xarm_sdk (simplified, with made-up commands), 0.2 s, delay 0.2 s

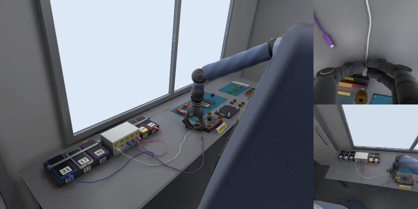R 579 -556 2, 2 -5 -100, 99 15 1, 4, tips 0 -15 158, 15 10 159, -15 13 160. Base. Camera 39 439 707, 59 -68 -44, -74 -67 4
arm.set_servo_cartesian([578.6, -555.7, 1.7, 179.4, 3.1, 98.4])
arm.set_gripper_position(22)
arm.move_thumb(0.0, -15.1, 157.9)
arm.move_index(15.2, 9.8, 158.8)
arm.move_middle(-15.2, 12.9, 160.3)
base.move(0.0, 0.0, 0.0)

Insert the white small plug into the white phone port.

arm.set_servo_cartesian([578.9, -554.6, 3.9, 179.4, 3.2, 98.4])
arm.set_gripper_position(0)
arm.move_thumb(0.0, -12.8, 157.2)
arm.move_index(15.2, 8.7, 158.9)
arm.move_middle(-15.2, 10.0, 159.4)
base.move(0.1, 0.0, 0.0)
